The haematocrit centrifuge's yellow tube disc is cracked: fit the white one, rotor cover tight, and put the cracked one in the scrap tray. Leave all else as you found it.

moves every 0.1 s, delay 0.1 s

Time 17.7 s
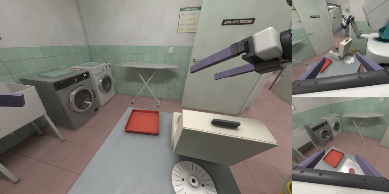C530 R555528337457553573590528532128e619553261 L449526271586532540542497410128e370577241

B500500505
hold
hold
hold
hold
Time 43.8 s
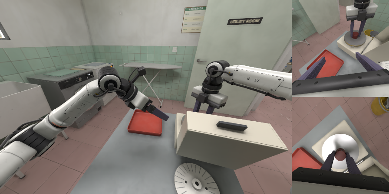C530 R568592340500600500547500412044e603529274 L514574341560571538554500416128e414568296

R500499500500456500500
R500499500500447500500
R500498500500446500500
R499498501500446500500e499499500
R499497501500446500500
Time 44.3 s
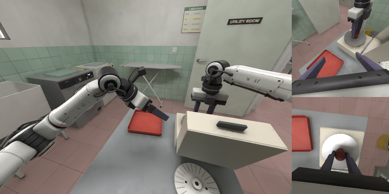C530 R569592340500600500598500478044e603531274 L514574341560571538554500416128e414568296

R499497501500446500500
R499496501500446500500
R498496501500446501500
R498496500500446501500
R498495500500446501500
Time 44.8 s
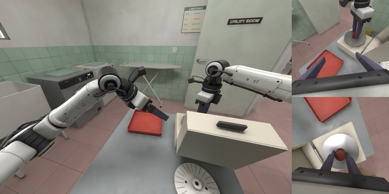C530 R569592340501600499569500573044e603532274 L513574341560571538554500416128e414568296

R498495500500446501500
R497495500500446501500
R497495500500446501500
R497495499500446501500e499499501
R497495499500446501500e500497499
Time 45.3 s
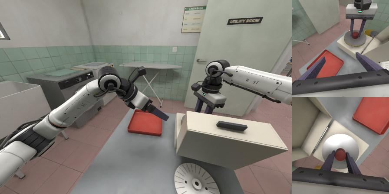C530 R569592340501600500473500596044e603533274 L513574341560571538554500416128e414568296

R498495499499445501500
R498496499499445501500
R498496499500446500500
R498496499500446500500
R498496499500446500500
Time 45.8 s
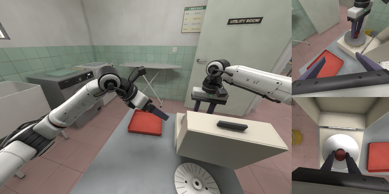C530 R569591340500600500403500525044e603534274 L514574341560571538554500416128e414568296

R498496499500450500500
R499498499500469500500
R499499499500489500500
hold
hold
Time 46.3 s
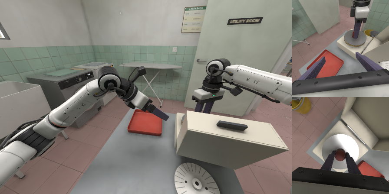C530 R569591340500600500406501467043e604534274 L514574341560571538554500416128e414568296

R499488500
R500477499
R502468497500501500500
R508467495500503500500 L504500500500501500460
R523478487500508500500 L521499503500505499460
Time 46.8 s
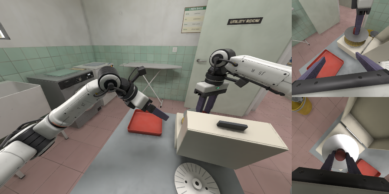C530 R569580340500600500405500468043e603531274 L514574341560571538554500416128e414568296

R538492478500513500500e529496476 L541499506500510499460
R545499474499515501500 L550500508501513500460
R545499474499515501500 L551499507501513499469
R544498474499515500500 L549501504501514498500
R544498473499515499500 L550503501501515498500
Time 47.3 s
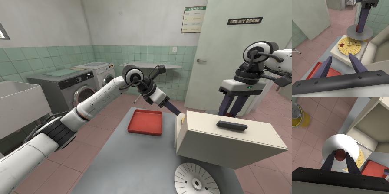C530 R590577327499600500400499492043e616529262 L537574345567570525535499406072e430565300

R544499473500515499500 L550505497501514499500
R544499474500515500500 L548507492501512499500
R544499474499515500500 L540507490501509499500
R541499475499514500500 L530506491501506499500
R525498485500508500500 L518504494
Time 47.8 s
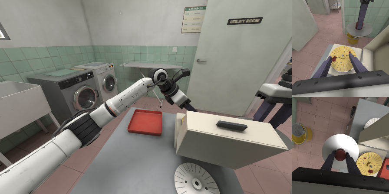C530 R614576312500600500402500521043e628533244 L561577341572569509513500401072e452561301

R508498495 L510502496500501499500
hold
R499500501
hold
L500500500
L501503500500500500476
